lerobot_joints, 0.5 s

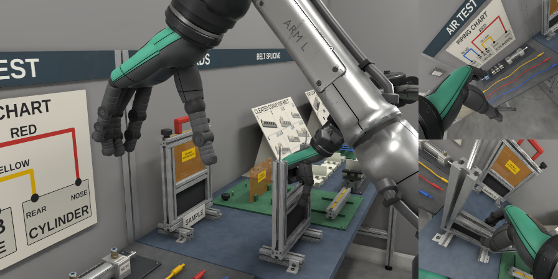R joints 95 43 -98 132 46 -83 95, 409 -53 122, 3 5 -100, 100 -2 3, 22, tips 15 24 124, 24 60 126, 7 61 126, -10 43 56, -22 42 51. L joints 10 78 40 110 83 -102 12, 380 459 359, 0 0 -100, -100 0 0, 96, tips 15 12 123, 21 -106 124, 4 -106 125, -13 -107 122, -28 -104 102. Torso joints 296. Base. Camera 105 806 465, 51 -83 -21, -85 -52 -2
{"right_j1.pos": 94.8, "right_j2.pos": 43.5, "right_j3.pos": -98.2, "right_j4.pos": 132.1, "right_j5.pos": 46.2, "right_j6.pos": -82.8, "right_j7.pos": 95.3, "right_grip.pos": 23, "right_thumb_x.pos": 14.9, "right_thumb_y.pos": 23.8, "right_thumb_z.pos": 124.5, "right_index_x.pos": 23.8, "right_index_y.pos": 60.4, "right_index_z.pos": 126.1, "right_middle_x.pos": 6.6, "right_middle_y.pos": 61.2, "right_middle_z.pos": 125.9, "right_ring_x.pos": -10.0, "right_ring_y.pos": 43.4, "right_ring_z.pos": 55.5, "right_little_x.pos": -22.0, "right_little_y.pos": 42.2, "right_little_z.pos": 50.6, "left_j1.pos": 10.4, "left_j2.pos": 77.6, "left_j3.pos": 40.3, "left_j4.pos": 109.6, "left_j5.pos": 82.9, "left_j6.pos": -101.9, "left_j7.pos": 11.6, "left_grip.pos": 100, "left_thumb_x.pos": 15.0, "left_thumb_y.pos": 12.0, "left_thumb_z.pos": 123.1, "left_index_x.pos": 21.1, "left_index_y.pos": -105.7, "left_index_z.pos": 124.2, "left_middle_x.pos": 4.0, "left_middle_y.pos": -106.2, "left_middle_z.pos": 125.3, "left_ring_x.pos": -12.6, "left_ring_y.pos": -106.9, "left_ring_z.pos": 121.5, "left_little_x.pos": -28.1, "left_little_y.pos": -104.4, "left_little_z.pos": 102.2, "t1.pos": 296.4, "forward.pos": 0.0, "left.pos": 0.0, "turn_left.pos": 0.0}

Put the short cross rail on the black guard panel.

{"right_j1.pos": 94.9, "right_j2.pos": 43.4, "right_j3.pos": -98.2, "right_j4.pos": 132.1, "right_j5.pos": 46.3, "right_j6.pos": -82.9, "right_j7.pos": 95.3, "right_grip.pos": 37, "right_thumb_x.pos": 14.8, "right_thumb_y.pos": 17.2, "right_thumb_z.pos": 124.6, "right_index_x.pos": 23.1, "right_index_y.pos": 71.1, "right_index_z.pos": 125.9, "right_middle_x.pos": 6.7, "right_middle_y.pos": 70.9, "right_middle_z.pos": 125.7, "right_ring_x.pos": -10.0, "right_ring_y.pos": 41.4, "right_ring_z.pos": 59.5, "right_little_x.pos": -22.0, "right_little_y.pos": 40.2, "right_little_z.pos": 53.6, "left_j1.pos": 10.4, "left_j2.pos": 77.6, "left_j3.pos": 40.3, "left_j4.pos": 109.5, "left_j5.pos": 82.9, "left_j6.pos": -101.9, "left_j7.pos": 11.5, "left_grip.pos": 100, "left_thumb_x.pos": 15.0, "left_thumb_y.pos": 12.0, "left_thumb_z.pos": 123.1, "left_index_x.pos": 21.1, "left_index_y.pos": -105.7, "left_index_z.pos": 124.2, "left_middle_x.pos": 4.0, "left_middle_y.pos": -106.2, "left_middle_z.pos": 125.3, "left_ring_x.pos": -12.6, "left_ring_y.pos": -106.9, "left_ring_z.pos": 121.5, "left_little_x.pos": -28.1, "left_little_y.pos": -104.4, "left_little_z.pos": 102.2, "t1.pos": 296.4, "forward.pos": 0.1, "left.pos": 0.0, "turn_left.pos": 0.0}
